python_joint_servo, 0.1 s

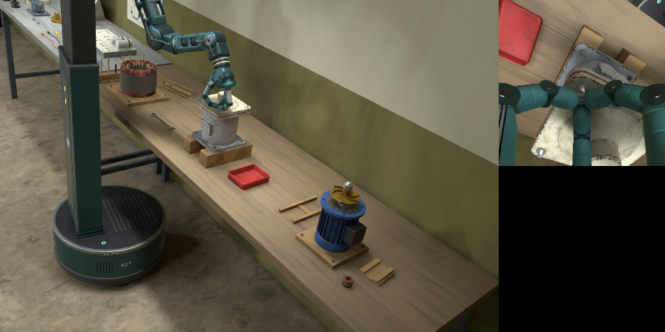R joints 63 24 86 -12 -72 -162, 284 -454 239, 0 0 -100, -15 99 0, 8, tips 0 -13 136, 10 6 136, -10 6 136. Torso joints 833. Base. Camera -478 -1921 986, 46 73 -51, 88 -46 13
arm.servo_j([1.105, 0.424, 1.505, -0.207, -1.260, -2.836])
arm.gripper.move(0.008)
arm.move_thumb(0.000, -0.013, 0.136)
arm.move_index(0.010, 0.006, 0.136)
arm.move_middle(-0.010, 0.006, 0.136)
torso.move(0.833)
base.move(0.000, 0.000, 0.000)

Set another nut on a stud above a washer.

arm.servo_j([1.108, 0.416, 1.494, -0.195, -1.238, -2.852])
arm.gripper.move(0.000)
arm.move_thumb(0.000, -0.005, 0.130)
arm.move_index(0.002, -0.002, 0.128)
arm.move_middle(-0.001, -0.003, 0.127)
